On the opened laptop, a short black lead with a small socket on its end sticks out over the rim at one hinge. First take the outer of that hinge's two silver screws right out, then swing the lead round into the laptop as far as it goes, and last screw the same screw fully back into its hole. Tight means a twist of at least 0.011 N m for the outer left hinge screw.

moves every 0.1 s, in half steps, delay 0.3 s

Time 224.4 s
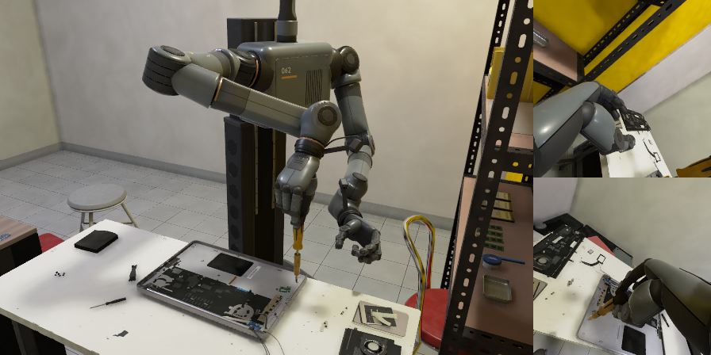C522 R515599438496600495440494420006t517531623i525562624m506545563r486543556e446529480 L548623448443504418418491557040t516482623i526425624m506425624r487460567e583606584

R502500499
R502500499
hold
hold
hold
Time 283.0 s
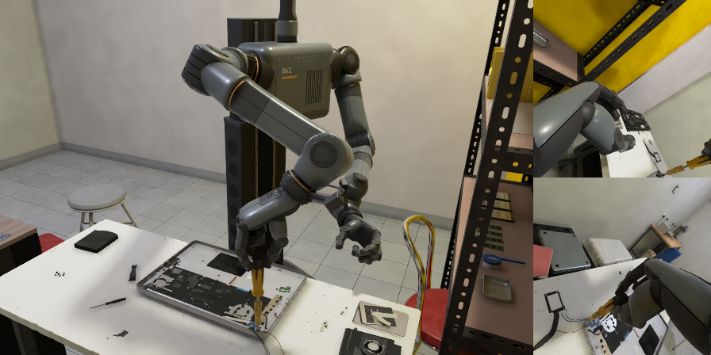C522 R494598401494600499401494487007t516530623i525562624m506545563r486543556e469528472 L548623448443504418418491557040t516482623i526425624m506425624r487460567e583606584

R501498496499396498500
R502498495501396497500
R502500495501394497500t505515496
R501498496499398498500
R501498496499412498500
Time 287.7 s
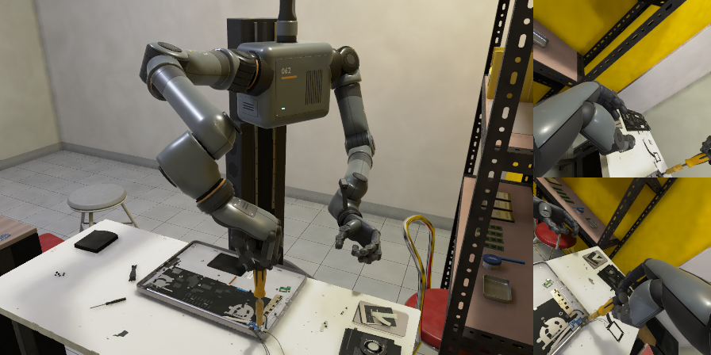C522 R495598398506600499598494480007t517530623i525562624m506545563r486543556e445527481 L548623448443504418418491557040t516482623i526425624m506425624r487460567e583606584

hold
R500500500
R500502500
R500504500
R500504500
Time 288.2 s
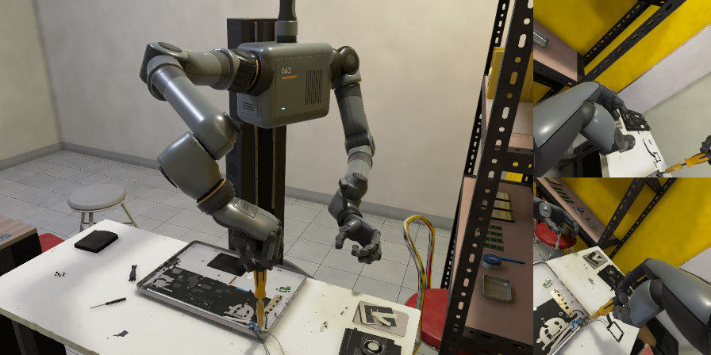C522 R495598398506600499598494480006t516530623i525561624m506545563r486543556e445527481 L548623448443504418418491557040t516482623i526425624m506425624r487460567e583606584

R501504502
hold
hold
Rt505515495
hold
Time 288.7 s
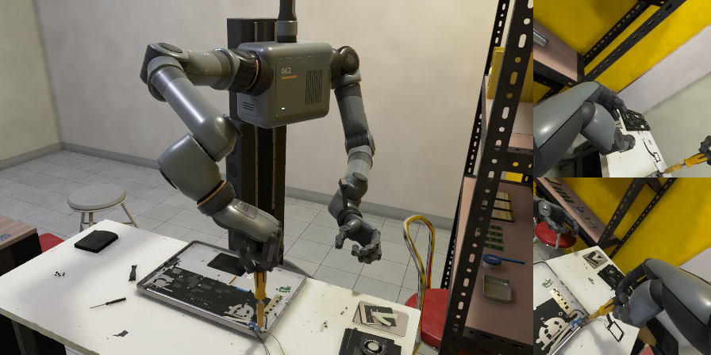C522 R495599398506600499598494480006t516530623i525561624m506545563r486543556e445528481 L548623448443504418418491557040t516482623i526425624m506425624r487460567e583606584

hold
R498500501
R498498501
R498498501
R498496501
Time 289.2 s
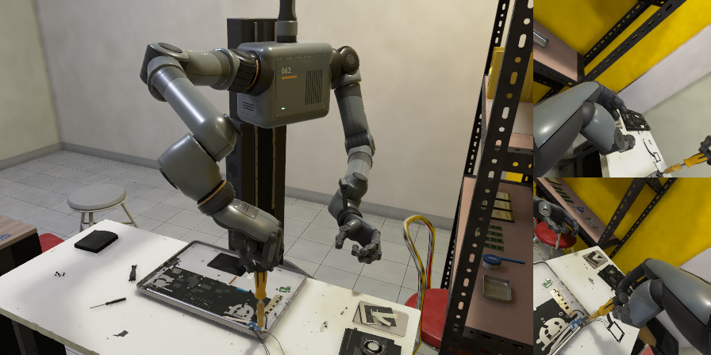C522 R496599398506600499598494480006t516530623i525562624m506545563r486543556e445528481 L548623448443504418418491557040t516482623i526425624m506425624r487460567e583606584

hold
R500496500
hold
hold
hold
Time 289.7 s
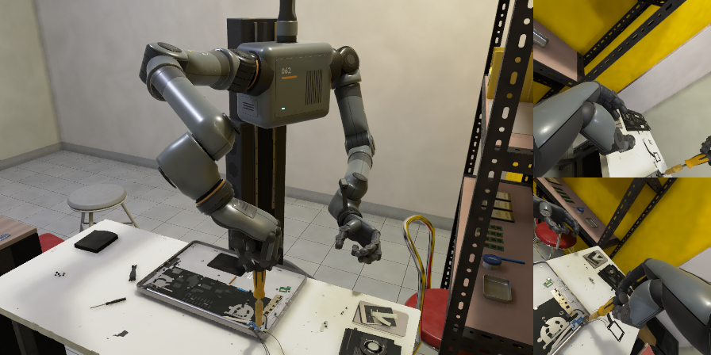C522 R495599398506600499598494480007t517530623i525562624m506545563r486543556e444527481 L548623448443504418418491557040t516482623i526425624m506425624r487460567e583606584

hold
R503500501
hold
R502498499
hold
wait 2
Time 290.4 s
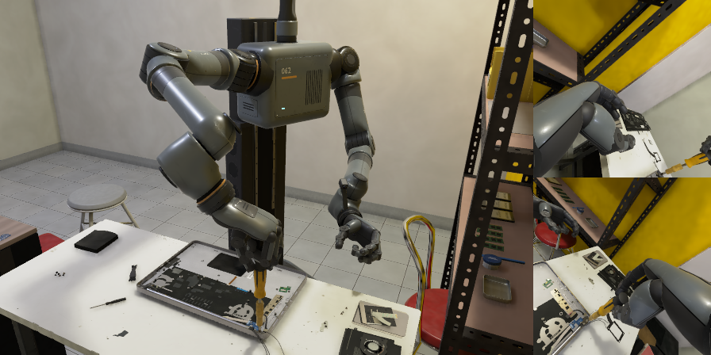C522 R495598398506600499598494480007t517530623i525562624m506545563r486543556e445527481 L548623448443504418418491557040t516482623i526425624m506425624r487460567e583606584

R501500502
R501502502
R500504500
R500504500
R501504502
R501504502
hold
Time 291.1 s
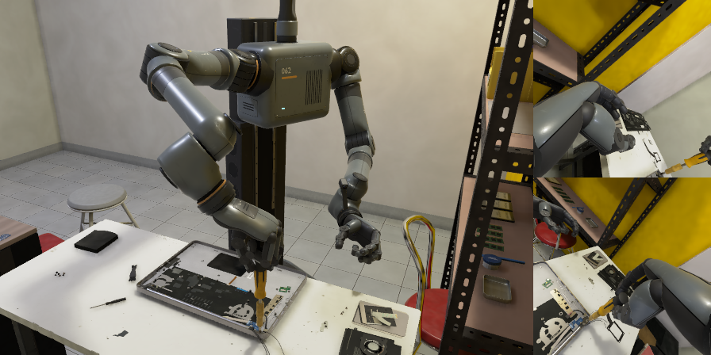C522 R495599398506600499598494480007t517530623i525562624m506545563r486543556e445528481 L548623448443504418418491557040t516482623i526425624m506425624r487460567e583606584

hold
R498502501
R498500501
R496500501
R499498503
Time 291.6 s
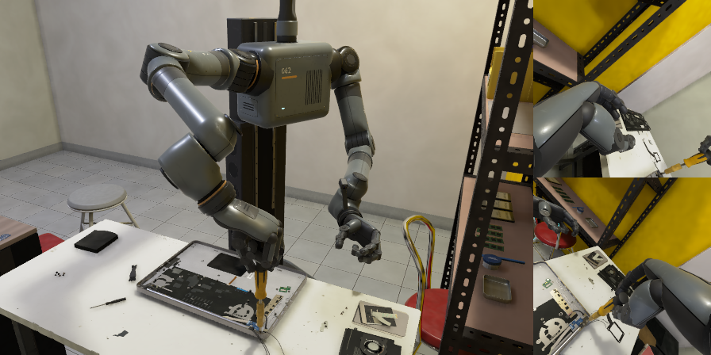C522 R496599398506600499598494480006t517530623i525562624m506545563r486543556e445528481 L548623448443504418418491557040t516482623i526425624m506425624r487460567e583606584

R499498503
hold
R500498500
hold
hold
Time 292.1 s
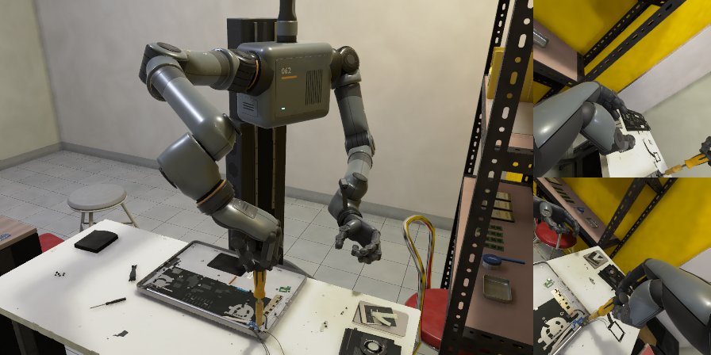C522 R495599399506600499598494480006t517530623i525562624m506545563r486543556e444527481 L548623448443504418418491557040t516482623i526425624m506425624r487460567e583606584

R502498499
hold
R502498499
hold
R502500499
hold
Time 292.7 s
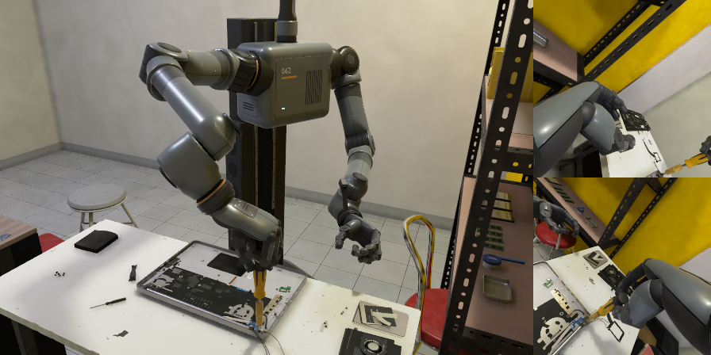C522 R495599398506600499598494480006t517530623i525562624m506545563r486543556e444527481 L548623448443504418418491557040t516482623i526425624m506425624r487460567e583606584

hold
hold
R499498503
hold
hold
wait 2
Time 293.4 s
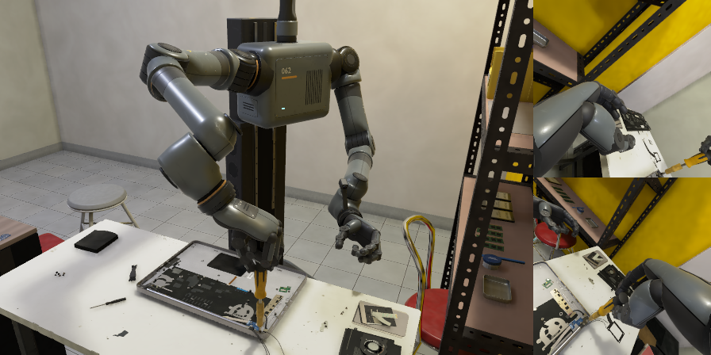C522 R496599398506600499598494480006t517530623i525562624m506545563r486543556e444527481 L548623448443504418418491557040t516482623i526425624m506425624r487460567e583606584

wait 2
R501500502
hold
R498502501
R500502500
R501504502
hold
R500504500
hold
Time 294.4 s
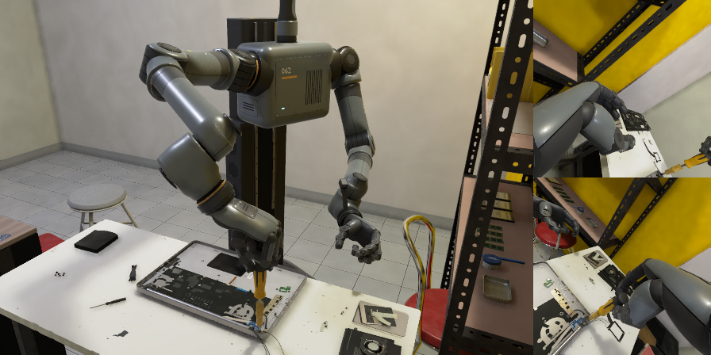C522 R495599398506600499598494480006t517530623i525562624m506545563r486543556e444527481 L548623448443504418418491557040t516482623i526425624m506425624r487460567e583606584

hold
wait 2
R498504501500512500500
R497504499500524500500e485482512
R496504499500536500500
R497504499501542502500
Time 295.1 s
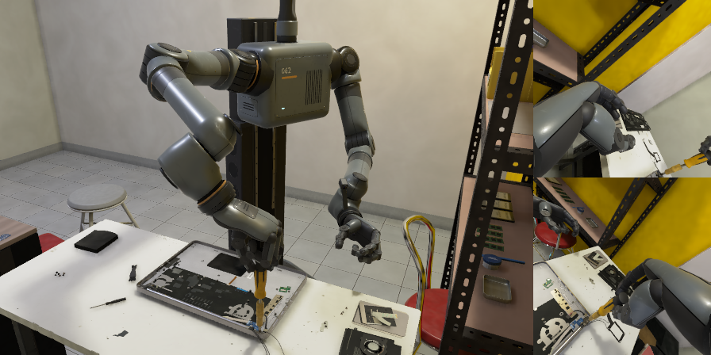C522 R496599399506600499598494479006t517530623i525562624m506545563r486543556e444528481 L548623448443504418418491557040t516482623i526425624m506425624r487460567e583606584

R496504499501542502500
R496504499498542501500
R496504501498540501500
R498504501500540500500
R498504501500544500500
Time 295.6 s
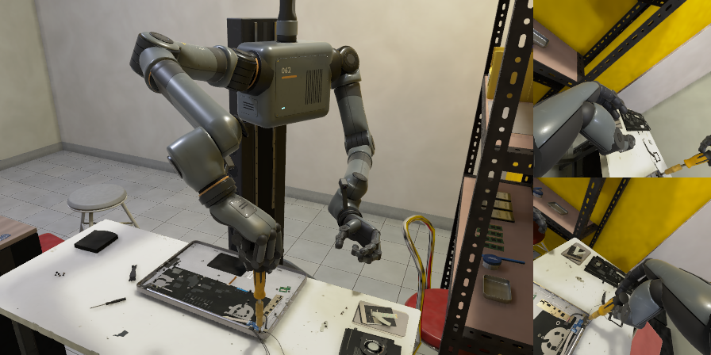C522 R495599398505600498586495450006t517530623i525562624m506545563r486543556e439522485 L548623448443504418418491557040t516482623i526425624m506425624r487460567e583606584

R499504503500548500500
R501504504500550500500
R499504504498552501500
R499504503498560501500
R497504503500570500500
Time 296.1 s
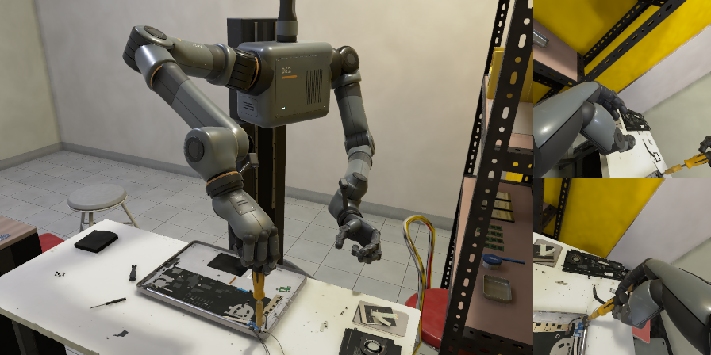C522 R494599398503600496556495417006t517530623i525562624m506545563r486543556e434520490 L548623448443504418418491557040t516482623i526425624m506425624r487460567e583606584

R499504504500578500500
R499504504498584501500e533502473
R499504503499576503500
R501504502499562503500
R499504503501538502500
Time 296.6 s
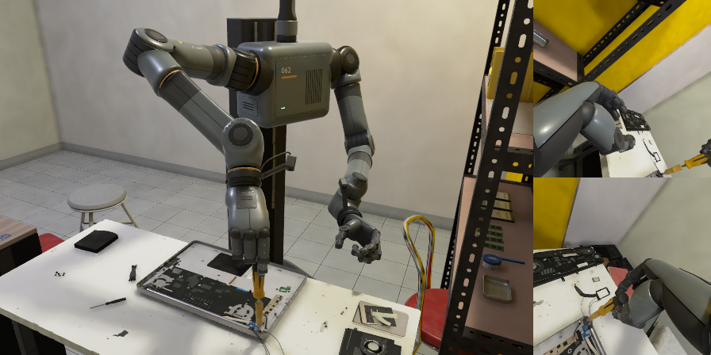C522 R493599399501600495503495400006t517530623i525562624m506545563r486543556e434521489 L548623448443504418418491557040t516482623i526425624m506425624r487460567e583606584

hold
hold
hold
R500504500500522500500t505515496
R500504500500544500500
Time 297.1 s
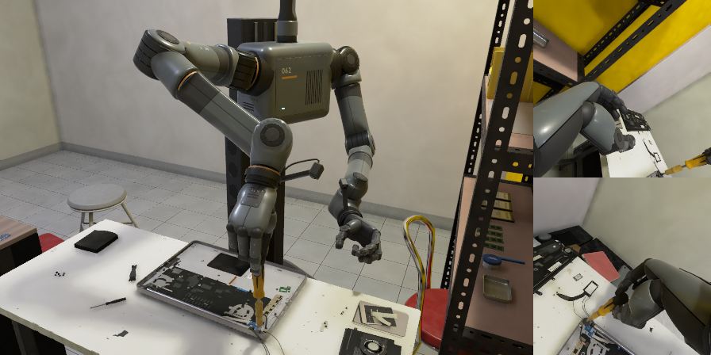C522 R493599400498600495459494409006t517530623i525562624m506545563r486543556e442521484 L548623448443504418418491557040t516482623i526425624m506425624r487460567e583606584

R501504502501562502500
R501504504501576502500
R503504503499582503500e576514464
R503504503501582502500
R503502503501582502500
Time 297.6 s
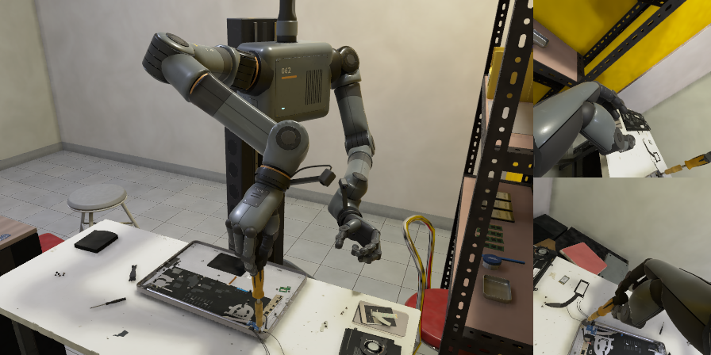C522 R493599400497600496429495430007t517530623i525562624m506545563r486543556e447523480 L548623448443504418418491557040t516482623i526425624m506425624r487460567e583606584

R503504503501580502500
R505504502501570502500
R503502501501554502500e562520489
R503502501501530502500
hold
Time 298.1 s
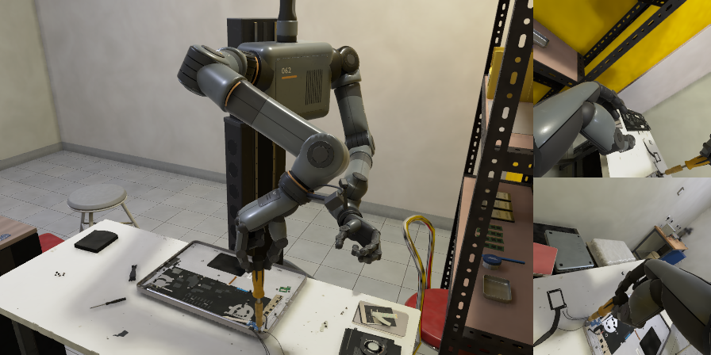C522 R494599402495600499400495497007t518530623i525562624m506545563r486543556e467528473 L548623448443504418418491556040t516482623i526425624m506425624r487460567e583606584

hold
hold
R497496499
R499492498500496500500
R499490498500474500500
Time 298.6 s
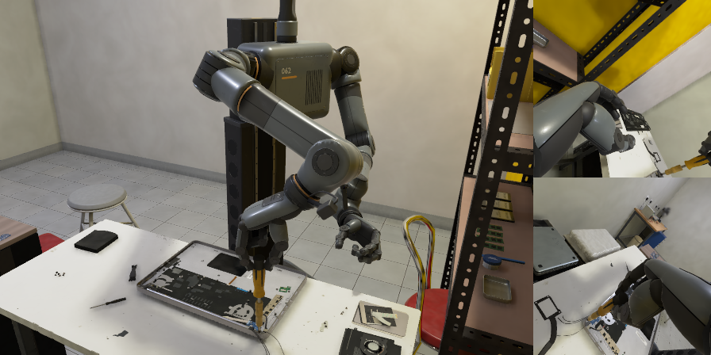C522 R495599402495600501401494516007t518530623i525562624m506545563r486543556e475531471 L548623448443504418418491557040t516482623i526425624m506425624r487460567e583606584

R498492501500446500500
R497494499500422500500
R497496499499404498500
R497498499501398497500e405468536
R497500497501396497500
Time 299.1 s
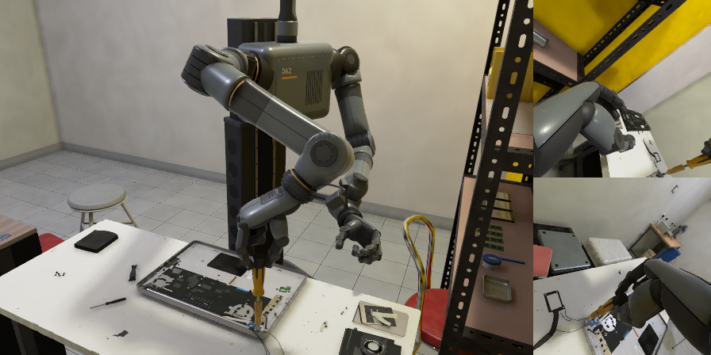C522 R495598401494600499401494487007t518530623i525561624m506545563r486543556e469528472 L548623448443504418418491557040t516482623i526425624m506425624r487460567e583606584

R499500496501396497500
R499500496499396498500
R500498494499396498500
R500498494501398497500t503516495i499486494
R501498496501410497500
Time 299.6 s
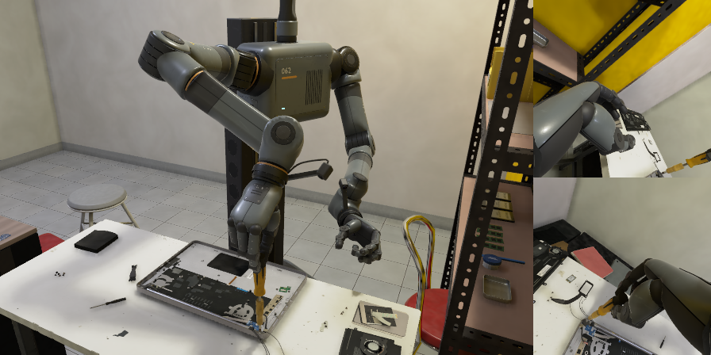C522 R494598400497600496446495416007t518530623i525561624m506545563r486543556e445522482 L548623448443504418418491557040t516482623i526425624m506425624r487460567e583606584

R498498494499424498500
R498496494499434498500
R498496494499442498500
R501498496499448498500
R501500497500450500500
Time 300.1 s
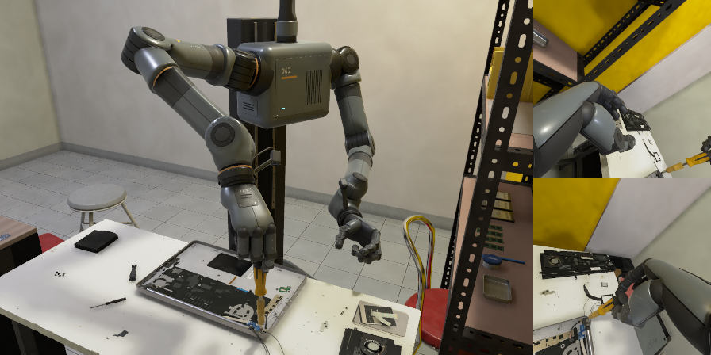C522 R494598398501600495537495407007t517530623i525562624m506545563r486543556e433520491 L548623448443504418418491557040t516482623i526425624m506425624r487460567e583606584

R501500497500448500500
R503500501503444501500
R505500502503440501500
R505498502500438500500
R505498502499444498500
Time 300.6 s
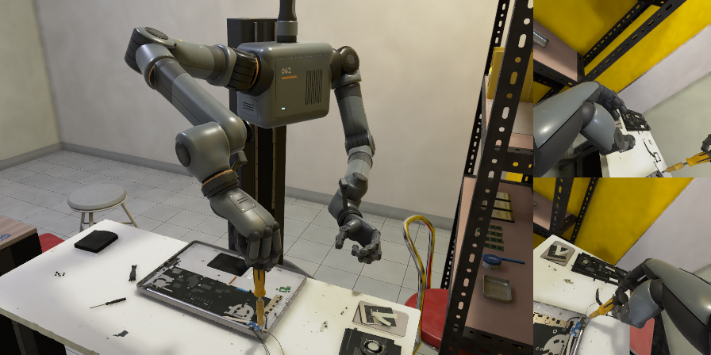C522 R494597398504600496577494436007t517530623i525562624m506545563r486543556e435520489 L548623448443504418418491557040t516482623i526425624m506425624r487460567e583606584

R503498503501456497500
R501500504502476499500
R501500502
hold
hold
